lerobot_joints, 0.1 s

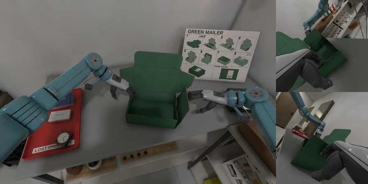R joints 26 35 -7 75 101 -77 -70, 486 -251 918, 7 53 -85, 41 76 51, 59, tips 15 10 125, 21 84 125, 4 84 125. L joints 63 17 -53 58 86 -75 -69, 543 75 914, 2 -4 -100, 7 100 -4, 59, tips 15 -9 125, 21 -84 125, 4 -84 125. Torso joints 356. Base. Head 0 48. Camera 129 0 1411, 67 0 -74, 0 -100 0
{"right_j1.pos": 25.7, "right_j2.pos": 34.5, "right_j3.pos": -7.2, "right_j4.pos": 74.9, "right_j5.pos": 101.3, "right_j6.pos": -76.6, "right_j7.pos": -70.1, "right_grip.pos": 61, "right_thumb_x.pos": 15.3, "right_thumb_y.pos": 9.9, "right_thumb_z.pos": 124.6, "right_index_x.pos": 20.9, "right_index_y.pos": 83.6, "right_index_z.pos": 125.4, "right_middle_x.pos": 4.1, "right_middle_y.pos": 83.9, "right_middle_z.pos": 125.3, "left_j1.pos": 62.6, "left_j2.pos": 16.6, "left_j3.pos": -53.5, "left_j4.pos": 57.5, "left_j5.pos": 85.8, "left_j6.pos": -75.3, "left_j7.pos": -68.6, "left_grip.pos": 62, "left_thumb_x.pos": 15.3, "left_thumb_y.pos": -9.5, "left_thumb_z.pos": 124.6, "left_index_x.pos": 21.2, "left_index_y.pos": -84.0, "left_index_z.pos": 125.2, "left_middle_x.pos": 4.1, "left_middle_y.pos": -83.7, "left_middle_z.pos": 125.3, "t1.pos": 356.1, "forward.pos": 0.0, "left.pos": 0.0, "turn_left.pos": 0.0, "pan.pos": 0.1, "tilt.pos": 47.9}

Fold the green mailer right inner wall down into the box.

{"right_j1.pos": 32.9, "right_j2.pos": 31.1, "right_j3.pos": -11.5, "right_j4.pos": 67.9, "right_j5.pos": 100.0, "right_j6.pos": -81.4, "right_j7.pos": -78.8, "right_grip.pos": 61, "right_thumb_x.pos": 15.5, "right_thumb_y.pos": 9.9, "right_thumb_z.pos": 124.6, "right_index_x.pos": 21.0, "right_index_y.pos": 83.6, "right_index_z.pos": 125.4, "right_middle_x.pos": 3.9, "right_middle_y.pos": 84.6, "right_middle_z.pos": 125.3, "left_j1.pos": 62.6, "left_j2.pos": 15.6, "left_j3.pos": -54.6, "left_j4.pos": 55.6, "left_j5.pos": 84.7, "left_j6.pos": -75.3, "left_j7.pos": -68.7, "left_grip.pos": 67, "left_thumb_x.pos": 15.3, "left_thumb_y.pos": -9.5, "left_thumb_z.pos": 124.6, "left_index_x.pos": 21.2, "left_index_y.pos": -83.7, "left_index_z.pos": 125.3, "left_middle_x.pos": 3.0, "left_middle_y.pos": -93.5, "left_middle_z.pos": 127.3, "t1.pos": 355.5, "forward.pos": 0.0, "left.pos": 0.0, "turn_left.pos": 0.0, "pan.pos": 0.2, "tilt.pos": 47.9}
